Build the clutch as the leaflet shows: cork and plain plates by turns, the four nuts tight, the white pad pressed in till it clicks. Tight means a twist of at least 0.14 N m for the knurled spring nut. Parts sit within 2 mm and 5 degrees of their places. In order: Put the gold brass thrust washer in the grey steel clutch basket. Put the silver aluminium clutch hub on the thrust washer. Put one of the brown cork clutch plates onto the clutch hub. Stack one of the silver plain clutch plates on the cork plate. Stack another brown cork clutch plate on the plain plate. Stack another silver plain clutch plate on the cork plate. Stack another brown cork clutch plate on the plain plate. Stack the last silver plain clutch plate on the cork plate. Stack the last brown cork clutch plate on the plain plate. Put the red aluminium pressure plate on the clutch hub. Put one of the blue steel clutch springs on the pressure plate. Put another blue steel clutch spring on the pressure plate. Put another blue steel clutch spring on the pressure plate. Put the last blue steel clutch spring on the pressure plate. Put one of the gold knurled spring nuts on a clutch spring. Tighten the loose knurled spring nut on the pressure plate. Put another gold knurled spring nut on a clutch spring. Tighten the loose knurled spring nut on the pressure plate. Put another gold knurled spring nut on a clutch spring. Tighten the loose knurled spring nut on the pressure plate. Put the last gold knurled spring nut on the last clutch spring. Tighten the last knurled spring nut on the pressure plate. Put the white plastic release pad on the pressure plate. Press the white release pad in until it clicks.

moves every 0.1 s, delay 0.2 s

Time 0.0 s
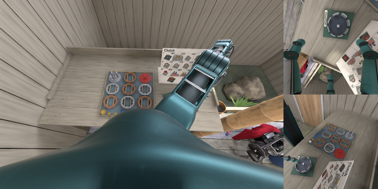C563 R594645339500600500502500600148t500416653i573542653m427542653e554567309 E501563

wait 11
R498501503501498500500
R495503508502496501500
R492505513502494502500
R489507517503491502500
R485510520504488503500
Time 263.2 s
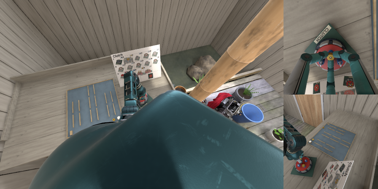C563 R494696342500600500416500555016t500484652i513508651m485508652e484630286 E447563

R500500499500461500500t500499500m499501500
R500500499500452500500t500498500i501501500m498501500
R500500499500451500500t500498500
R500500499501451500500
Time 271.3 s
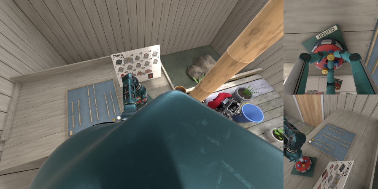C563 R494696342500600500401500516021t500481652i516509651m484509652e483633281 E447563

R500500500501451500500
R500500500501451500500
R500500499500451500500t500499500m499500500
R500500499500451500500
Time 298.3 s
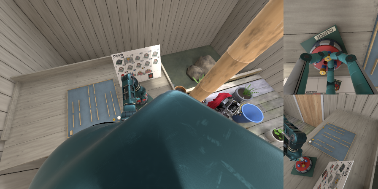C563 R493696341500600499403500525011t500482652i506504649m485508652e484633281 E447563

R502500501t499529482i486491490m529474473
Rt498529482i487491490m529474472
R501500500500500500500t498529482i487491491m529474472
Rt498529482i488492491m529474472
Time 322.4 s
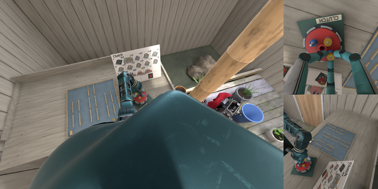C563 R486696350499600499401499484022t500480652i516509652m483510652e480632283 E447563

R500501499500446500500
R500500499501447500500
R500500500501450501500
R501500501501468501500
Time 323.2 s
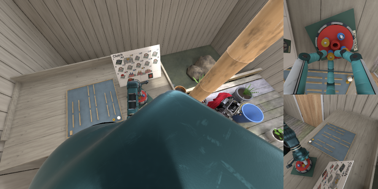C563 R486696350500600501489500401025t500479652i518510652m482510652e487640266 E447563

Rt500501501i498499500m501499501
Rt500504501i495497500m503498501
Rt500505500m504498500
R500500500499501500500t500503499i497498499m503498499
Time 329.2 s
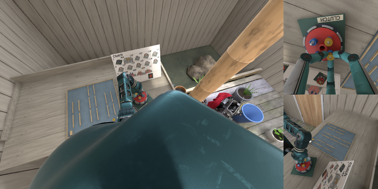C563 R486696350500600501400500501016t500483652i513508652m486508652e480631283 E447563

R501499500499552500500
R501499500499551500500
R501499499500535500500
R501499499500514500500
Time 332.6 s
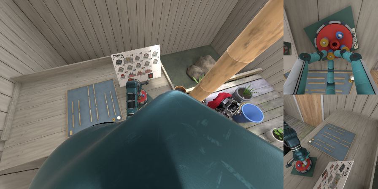C563 R486696350500600500486500401025t500480652i518510652m482510652e486639267 E447563

Rm499500500
hold
hold
R500501499499500500500
R500501499
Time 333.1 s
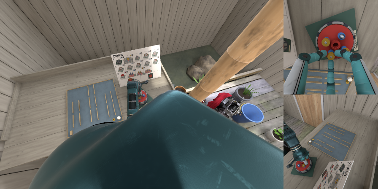C563 R486696350500600501490501401026t500479652i518511653m482510652e487640266 E447563

hold
hold
Rt500503500i496498499m502499500
R500500500500501500500t500505500i495497499m504498500
Ri496497500
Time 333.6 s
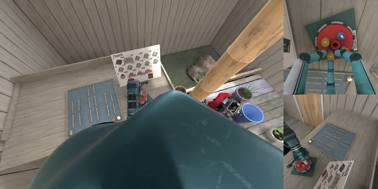C563 R486696350500600500490500401026t500479652i518510653m482511652e487640266 E447563

R500500500500502500500t500501500i499500500m501500500
R500500500500506500500t500503498i495497497m504498497
R500500500500512500500t500505497i493496496m507496496
R500500499500528500500
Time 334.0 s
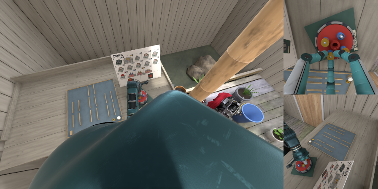C563 R486696350500600500487500401019t500482653i515509653m484509652e487640267 E447563

R499500499500544500500t500506498i493496497
R499500500500551500500
R499500500500553500500t500507497i492495496m507496497
R500499500500553500500i491495495m508495496
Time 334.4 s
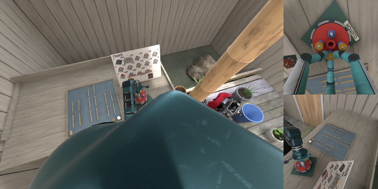C563 R486696350500600500442500419016t500483652i514508652m486508651e485639269 E447563

R500499501500553500500t500508497m509495496
R499500501499553500500i491494495
R500500500499553500500
R500499500499552500500t500508496
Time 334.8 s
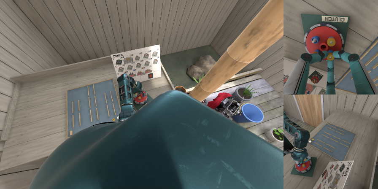C563 R486696350499600501401499485016t500484652i513508652m486508651e481633280 E447563

R500499500499552500500
R500500500500553500500
R500499500500549500500
R500499500499530500500
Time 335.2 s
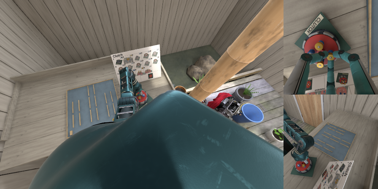C563 R486696350500600500420500560016t500484652i513508652m486508652e480623295 E447563

R501499500499511500500
Rt500506497i492495496m507495496
R500499499t500505498i494496497m505496498
hold
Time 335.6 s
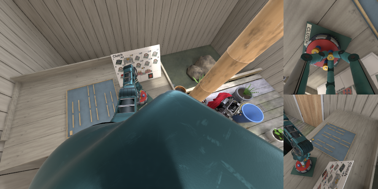C563 R486696350500600500447500585016t500484652i514508652m486508652e482615303 E447563

hold
Rm506496497
hold
R500500500
R500499500
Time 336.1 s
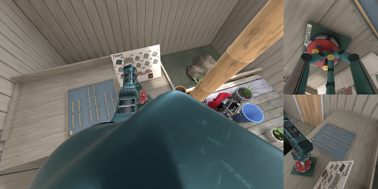C563 R486696350500600500447500585016t500483652i514508652m485508652e482615303 E447563

R500499500
hold
hold
R500500500500499500500t500503499i497498499m503498499
R500500500500494500500t500501500i499500500m501500500
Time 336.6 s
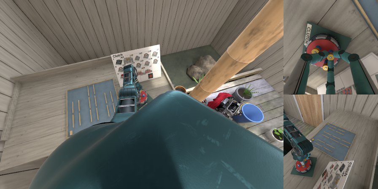C563 R486696350500600500447500585016t500483652i514508652m486508652e482615303 E447563

R500500500500476500500t500499500i501500500m499501500
R500500500501457500500t500498500i501501500m498501500
R499500500501447500500t500498499i502501499
R499500499500445500500m498501500
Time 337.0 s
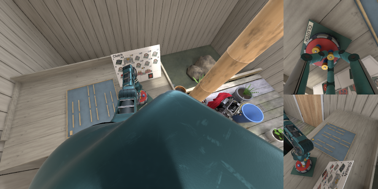C563 R486696350500600500434500575018t500482653i515509653m485509652e481617301 E447563

R500500499500446500500t500499500
R500500499500446500500
R500500499501445499500
R500500499501445500500t500499500i501501501
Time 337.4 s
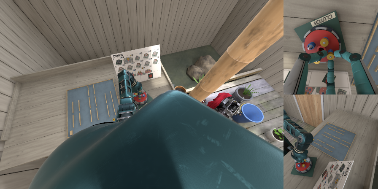C563 R486696350499600500400499505023t500480652i517510652m483510652e480629287 E447563

R501500499500446500500m499500500
R501500500500446500500
R500501500501448500500
R500501500501451501500
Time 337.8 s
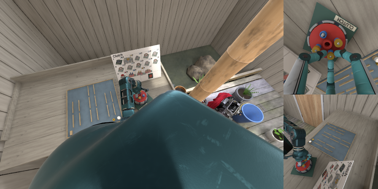C563 R486696350500600499429499430024t500479652i518510652m482510652e483637273 E447563

R500500500501467501500i501500500
R501500500501487500500
hold
hold
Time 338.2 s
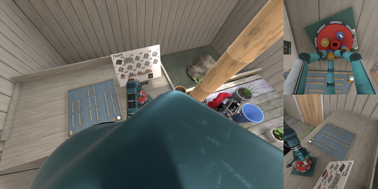C563 R486696350500600500488500401025t500479652i518510652m482510652e487640267 E447563

hold
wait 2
R500501499
hold
hold
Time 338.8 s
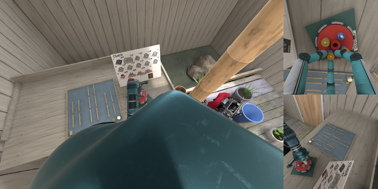C563 R486696350500600501489501401026t500479652i518511652m482510652e487640266 E447563

Rt500501500i499499500m501499500
Rt500504500i496498500m504498500
R500500500499501500500
R500500500500502500500t500504500i496498500m504498500
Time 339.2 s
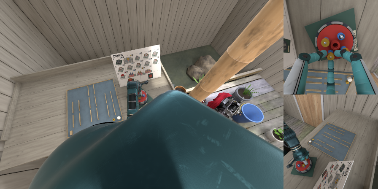C563 R486696350500600500489500401024t500479652i517510652m482510652e487640266 E447563

R500500500500506500500t500502499i497498498m503498498
R500500500500512500500t500505497i493496496m507496496
R500500500500528500500t500506496i492495495m509495495
R499500500500544500500
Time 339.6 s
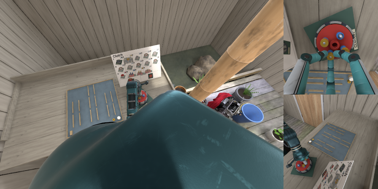C563 R486696350500600500482500402018t500482652i515508652m485509652e487640266 E447563

R499499500500551500500t500507497
R500499500500553500500
R500499501500553500500
R500499501500553500500m508495495
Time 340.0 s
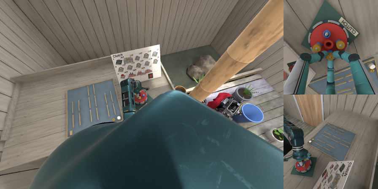C563 R486696350500600500427499432016t500482651i514508651m486508652e484638271 E447563

R500499500500553500500m509495495
R500499500499553500500
R500499500499553500500
R500499500499552500500
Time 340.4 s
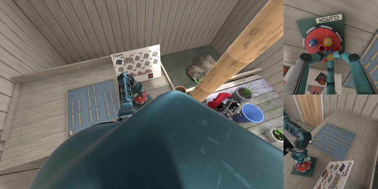C563 R486696350499600501400499505016t500483651i514508651m486508651e480631284 E447563

R500499500499552500500
R500499500500549500500
R500499499500531500500
R501498499499511500500
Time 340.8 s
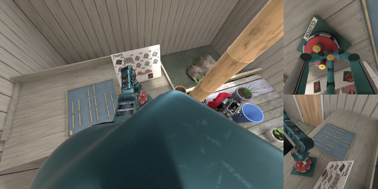C563 R486696350500600500432500574016t500483651i514508651m486508651e481620299 E447563

hold
R500499500500500500500
hold
hold
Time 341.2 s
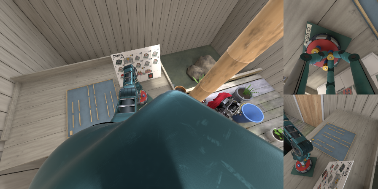C563 R486696350500600500447500585016t500483651i514508651m486508651e482615303 E447563

hold
hold
Ri492495496m508494496
R499498500
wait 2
R500499500500499500500t500505498i495496498m506495497
R500499500500494500500t500502499i498499499m502498499
R499499500500476500500t500499500i501500500m499500500
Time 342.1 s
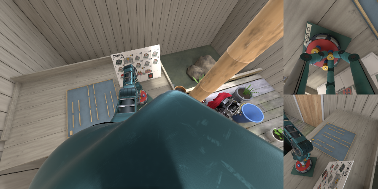C563 R486696350500600500447500585016t500483652i513508651m486508652e482615303 E447563

R499499500501456500500t500499500m499501500
R500499500501447500500t500499500i501501500m499501500
R500500499500446500500
R500501499500445499500
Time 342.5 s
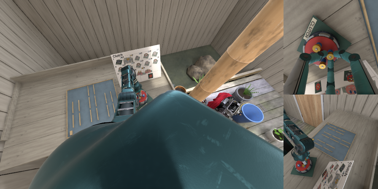C563 R486696350499600500421499561019t500481652i515509652m485509652e480621298 E447563

R500501499500445499500i500500499
R500500499500446500500
R500500499501446500500
R501500499501446500500
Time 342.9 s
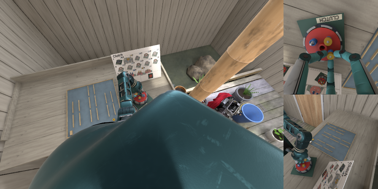C563 R486696350500600499401500484021t500480652i516509652m484509652e480632283 E447563

R501500499500446500500
R501501500500447500500
R500501500501451500500i501500501m499501500
R500500501501467501500t500499500i501501501m498501500
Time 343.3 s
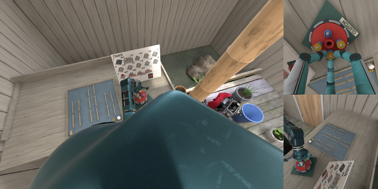C563 R486696350500600499444499417021t500480652i516509651m484509652e484638271 E447563

R501499501501487501500
R501500500
R500501499500500500500i501501500
Rt500501500i500500501m501500500
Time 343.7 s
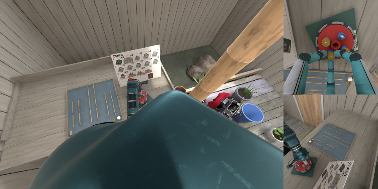C563 R486696350500600500490500401023t500480652i517510652m483510652e487640267 E447563

Rt500504500i497498500m503498500
Ri496498500
R500500499499501500500t500504501m504498501
R500500499499502500500t500501499i497498498m503498498
R499500500500505500500t500504497i493496496m507496496
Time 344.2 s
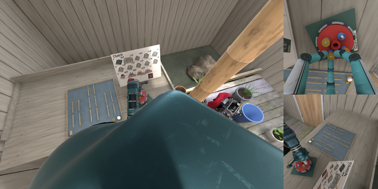C563 R486696350500600500490500401019t500483652i516509653m484509652e487640266 E447563

R499500500500510500500
R500500500500525500500t500506498i492495497m507496497
R500500500500541500500i491495496m507496497
R499499500500550500500t500507497m508495496
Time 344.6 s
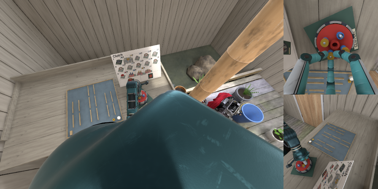C563 R486696350500600500481500402017t500483651i514508652m486508652e486640267 E447563

R499500500500553500500t500508497i490494495m510494495
R499500501500553499500
R499499501500553499500m509494495
R499499500500553500500m509494495
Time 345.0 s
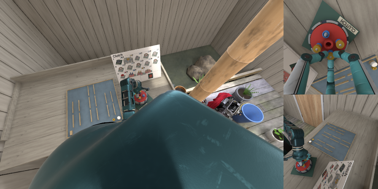C563 R486696350499600500423499436016t500484652i514508652m486508652e483637273 E447563

R499500500499553501500
R500500501499553501500
R500499501499553500500
R499499500499553500500
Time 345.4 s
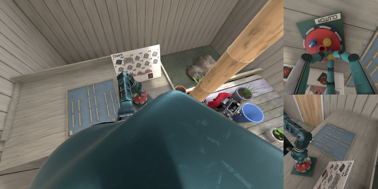C563 R486696350500600501400500510016t500484652i514508652m486508652e480629287 E447563

R500499500499552501500
R500499500499535501500
R500499500500514500500
hold
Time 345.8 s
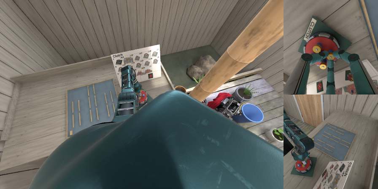C563 R486696350500600500437500578016t500484652i514508652m486508652e481617301 E447563

hold
R500500500500499501500t500507497i492494496m508495496
R500500500500494501500t500503499i497498499m503498499
R500500500500475500500t500499500i501500500m499500500
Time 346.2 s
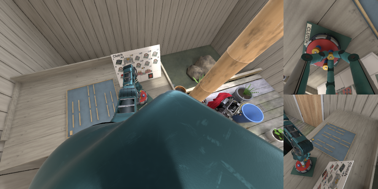C563 R486696350501600500447500585016t500484652i514508652m486508652e482615303 E447563

R499500500500456500500t500499500
R499500500500448500500t500498500i501501500m498501500
R499500500500446500500t500498500i502501500m498501500
R500500499501445500500
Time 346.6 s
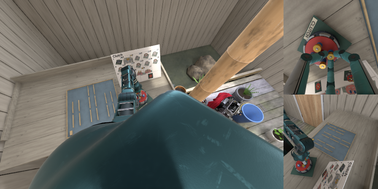C563 R486696350499600500421500561019t500482653i515509653m485509652e480620298 E447563

R500501499501445500500t500499499
R500501499500445499500i501501500
R500500499500446499500t500499500
R500500499501446500500i501501500m499501500
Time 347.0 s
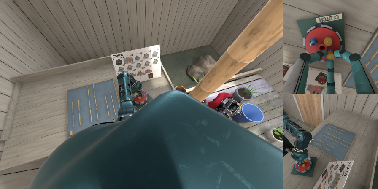C563 R486696350499600500401499484023t500480652i517510653m483510652e480632283 E447563

R500500499501446501500
R501500499500447501500
R501501500500451500500
R501501501501468500500
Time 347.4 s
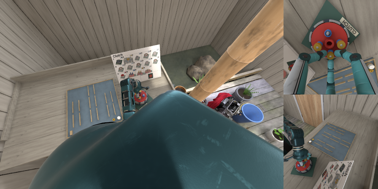C563 R486696350500600499444500417025t500479652i518510653m482510652e484638270 E447563

R500500500501487501500
hold
hold
R500501500
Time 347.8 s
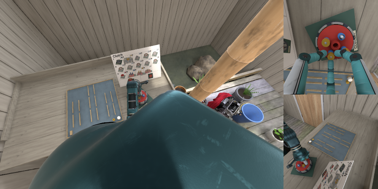C563 R486696350500600500490500401025t500479652i518510652m482510652e487640267 E447563

hold
R500500500t500504500i496498500m503498500
Rt500505500m504498500
Rt500505500i496497500m504498500
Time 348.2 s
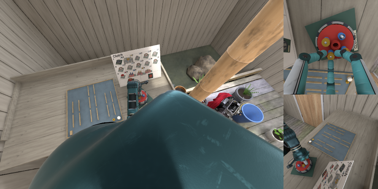C563 R486696350500600500490500401025t500479652i518510652m482510652e487640267 E447563

R500500499500501500500t500505500i499500500m504498500
R500500499500504500500t500503499i495497498m504498499
R500500500500507500500t500511494i485491491m514492492
R500501500499516500500t500515491i480488487m519489487
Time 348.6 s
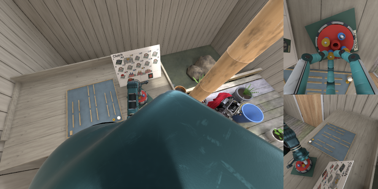C563 R486696350500600500489500401018t500483653i516509653m485509653e487640266 E447563

R500500499499533500500i481489488m518490488
R499500499500547500500i482490489m517490489
R499500500500552499500t500516492i480488488m519489488
R499499500500553499500t500518490i478487485m521488485
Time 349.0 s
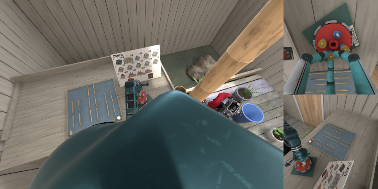C563 R486696350499600499462499408015t500484652i514508652m487508652e485639268 E447563

R499499500500553500500t500520489i475486483m524486484
R499499501500553500500
R499499501499553500500
R499499500499553500500
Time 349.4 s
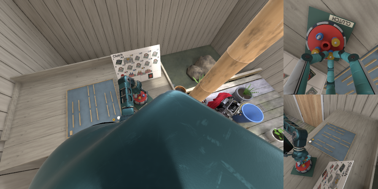C563 R486696350500600500408500461014t500485652i513508652m487508651e481635278 E447563

R499499500500553500500
R500499501500553501500
R500499501499553501500
R500498500499544500500
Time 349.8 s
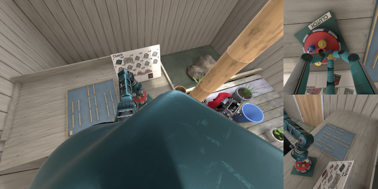C563 R486696350500600501408500539014t500485652i513508652m487508651e480625292 E447563

R500498499499524500500
R500499500t500518490i477486485m522487485
R500499500500501500500t500514493i483490490m516490490
hold
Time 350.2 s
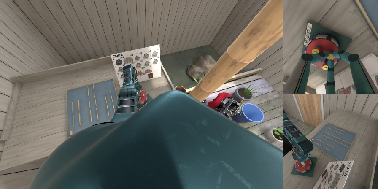C563 R486696350500600500446500584014t500485652i513508652m487508651e482615303 E447563

hold
R500499500500499501500t500508496i489493494m510494494
R500499500500494500500t500501499i498499499m502499499
R499500500501478500500t500499500i501500500m499500500
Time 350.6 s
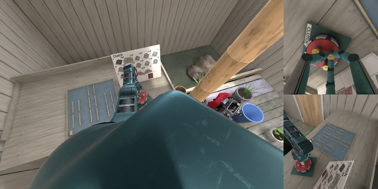C563 R486696350500600500447500585015t500485652i514508652m486508652e482614304 E447563

R499500500501461500500t500499500i501501500
R499500499500453500500t500499500i501501500m499501500
R500500499500452500500t500499500i502501500m498501500
R500500500500452500500t500499499
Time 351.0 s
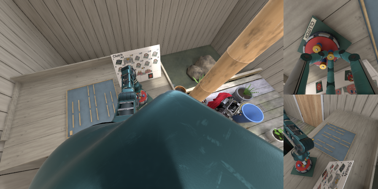C563 R486696350499600500423499564019t500482652i515509652m485509652e480620298 E447563

R500500500500452499500t500499499
R500501499501452499500
R500501498501455500500t500499501
R500500499500472500500t500499501i501501500m499501500
